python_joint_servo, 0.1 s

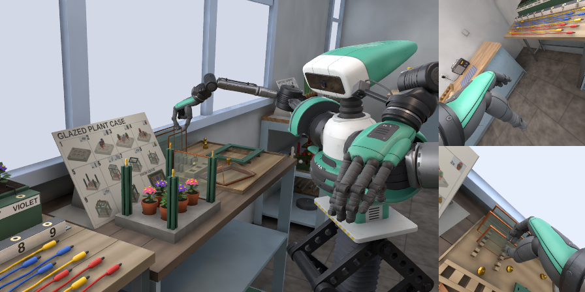R joints 49 101 -31 98 76 -66 38, 476 -572 185, 3 -2 -100, 85 -53 4, 13, tips 15 33 124, 24 61 126, 6 61 126, -10 41 66, -21 39 59. L joints 78 130 -37 122 105 -80 28, 300 484 302, 0 1 -100, -91 -42 0, 96, tips 15 12 123, 21 -106 124, 4 -106 125, -13 -107 122, -28 -104 102. Torso joints 219. Base. Camera 648 1028 550, -20 -94 -26, -98 19 5
right.servo_j([0.859, 1.755, -0.538, 1.713, 1.333, -1.160, 0.658])
right.gripper.move(0.013)
right.move_thumb(0.015, 0.033, 0.124)
right.move_index(0.024, 0.061, 0.126)
right.move_middle(0.006, 0.061, 0.126)
right.move_ring(-0.010, 0.041, 0.066)
right.move_little(-0.021, 0.039, 0.059)
left.servo_j([1.369, 2.266, -0.643, 2.137, 1.829, -1.390, 0.490])
left.gripper.move(0.096)
left.move_thumb(0.015, 0.012, 0.123)
left.move_index(0.021, -0.106, 0.124)
left.move_middle(0.004, -0.106, 0.125)
left.move_ring(-0.013, -0.107, 0.122)
left.move_little(-0.028, -0.104, 0.102)
torso.move(0.219)
base.move(0.000, 0.000, 0.000)

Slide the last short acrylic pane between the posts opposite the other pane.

right.servo_j([0.838, 1.639, -0.452, 1.634, 1.206, -1.254, 0.687])
right.move_thumb(0.014, 0.033, 0.124)
right.move_middle(0.005, 0.061, 0.126)
left.servo_j([1.369, 2.267, -0.644, 2.137, 1.829, -1.390, 0.489])
